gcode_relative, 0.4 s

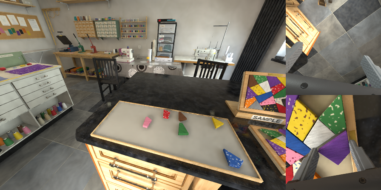R 149 -729 50, 0 0 -100, 78 -63 0, 58. L 218 263 433, 0 0 -100, 0 100 0, 110. Base. Head -23 31. Camera 123 -35 413, 79 -34 -51, -39 -92 0

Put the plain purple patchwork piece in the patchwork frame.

T1 G91 G1 X-0.8 Y-0.7 Z-4.6 A0.0 B0.0 C0.0 S51.6
